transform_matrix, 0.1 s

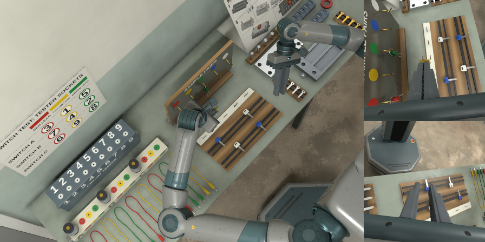R 505 -177 181, -38 50 -77, 35 86 38, 20. L 632 71 206, 10 -52 -85, -99 -2 -10, 1. Base. Camera 185 508 1813, 30 -19 -94, -71 -70 -8
right matrix: -0.854 0.351 -0.383 0.505 0.126 0.855 0.503 -0.177 0.504 0.382 -0.775 0.181; gripper: 0.020
left matrix: -0.033 -0.994 0.102 0.632 -0.857 -0.025 -0.515 0.071 0.515 -0.104 -0.851 0.206; gripper: 0.001
base: 0.000 0.000 0.000

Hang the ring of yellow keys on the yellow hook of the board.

right matrix: -0.960 0.165 -0.225 0.494 0.103 0.959 0.263 -0.182 0.259 0.230 -0.938 0.162
left matrix: -0.013 -0.992 0.123 0.653 -0.980 -0.012 -0.200 0.078 0.199 -0.124 -0.972 0.192; gripper: 0.000
